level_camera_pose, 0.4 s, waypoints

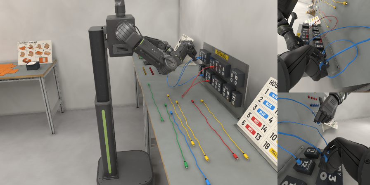R 400 472 1727, 62 78 11, -10 -6 99, 3, tips 13 27 90, 16 47 92, 6 38 52, -8 36 47, -18 35 43. L 308 530 1852, 61 78 15, -30 6 95, 2, tips 10 -27 89, 16 -46 91, 6 -38 53, -8 -36 47, -18 -35 43. Base. Camera 687, -2 38 92, 100 5 0
R600618682562578511490494599003t500500500i500500500m500500500r500500500l500500500 L577633713561578515470506595002t500500500i500500500m500500500r500500500l500500500 B500500500

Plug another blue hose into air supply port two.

R605619687562577511490494599000t502511495i502489493l501498501 L573633719557578528450506586000t503489495i501509494m500500501
